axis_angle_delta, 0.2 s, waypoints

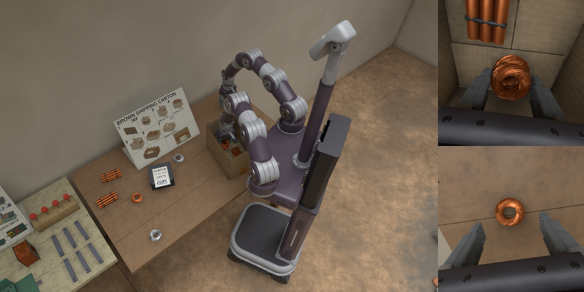R 495 -403 75, 1 0 -100, 39 92 1, 83. L 388 -126 46, 10 -8 -99, 61 79 0, 58. Base. Camera -106 933 1494, 28 -55 -78, -90 -44 -1

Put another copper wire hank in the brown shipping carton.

right position: 0.0 0.0 0.0
left position: 0.0 0.0 0.0; rotation: -0.48 -0.84 -0.27 0.1; gripper: 5.0
base: 0.0 0.0 0.0
